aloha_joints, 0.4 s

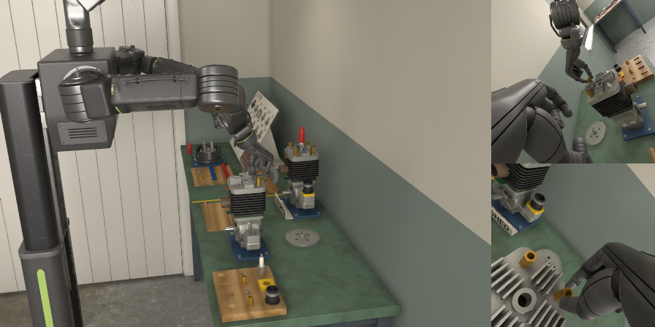R joints 97 22 -119 104 55 -58 93, 514 -28 236, -11 0 -99, 99 10 -11, 2, tips 11 29 104, 13 49 105, 6 38 53, -8 35 47, -18 35 43. L joints 79 80 -94 114 129 -38 -61, 446 228 314, 12 -29 -95, -35 88 -31, 18, tips 14 -18 90, 14 -60 91, 5 -36 62, -8 -34 55, -18 -32 50. Torso joints 855. Base. Camera 230 -1392 776, 17 93 -34, 98 -18 -2
[1.384, 1.391, -1.633, 1.988, 2.257, -0.656, -1.065, 0.22, 0.014, -0.018, 0.090, 0.014, -0.060, 0.091, 0.005, -0.036, 0.062, -0.008, -0.034, 0.055, -0.018, -0.032, 0.050, 1.695, 0.380, -2.085, 1.814, 0.956, -1.021, 1.620, 0.02, 0.011, 0.029, 0.104, 0.013, 0.049, 0.105, 0.006, 0.038, 0.053, -0.008, 0.035, 0.047, -0.018, 0.035, 0.043, 0.855, 0.000, 0.000, 0.000]

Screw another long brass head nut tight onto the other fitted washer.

[1.383, 1.390, -1.633, 1.987, 2.257, -0.655, -1.066, 0.23, 0.014, -0.018, 0.090, 0.014, -0.060, 0.091, 0.005, -0.037, 0.062, -0.008, -0.034, 0.055, -0.017, -0.033, 0.050, 1.759, 0.079, -2.180, 1.576, 1.376, -1.389, 2.455, 0.00, 0.014, 0.044, 0.099, 0.015, 0.035, 0.100, 0.006, 0.038, 0.053, -0.009, 0.035, 0.047, -0.018, 0.035, 0.043, 0.855, 0.000, 0.000, 0.000]
